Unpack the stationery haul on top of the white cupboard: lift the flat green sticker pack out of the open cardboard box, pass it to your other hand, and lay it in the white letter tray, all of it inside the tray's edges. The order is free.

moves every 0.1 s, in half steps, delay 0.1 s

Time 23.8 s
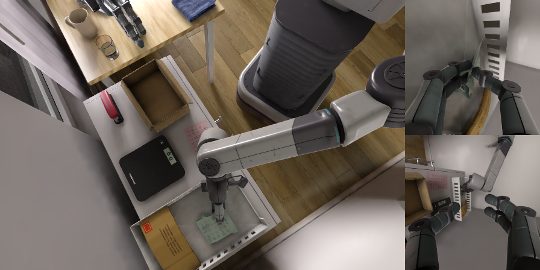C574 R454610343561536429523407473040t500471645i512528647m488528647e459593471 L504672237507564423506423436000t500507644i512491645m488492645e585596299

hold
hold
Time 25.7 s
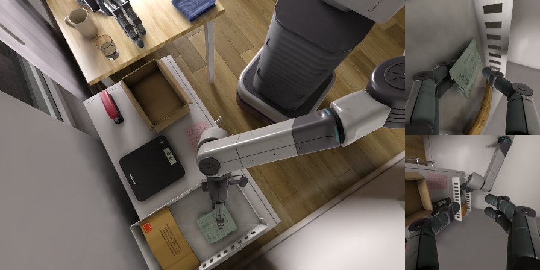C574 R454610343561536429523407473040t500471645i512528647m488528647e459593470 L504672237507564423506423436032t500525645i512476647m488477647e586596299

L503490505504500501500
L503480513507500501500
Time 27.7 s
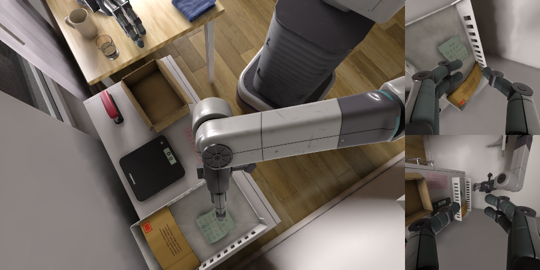C574 R454610343561536429523407473040t500471645i512528647m488528647e459593470 L503641246506577436508436424032t500525645i512476647m488477647e593579295

done
